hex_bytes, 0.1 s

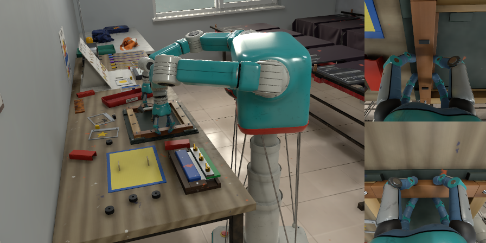R -200 642 1645, 1 100 0, 86 0 -52, 45, tips 0 -29 123, 29 0 122, 0 30 123, -30 0 123. L -123 641 1346, 0 100 0, -85 0 52, 45, tips 0 28 123, 31 0 123, 0 -30 123, -29 0 123. Base. Camera 672, -3 41 91, 100 6 0

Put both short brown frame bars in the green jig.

8018007EC8008008009018007DB8008248008008008248007E88008008107FD75F8077FE7E28CF80083F80183C8008028007CF8017CE800801800800800
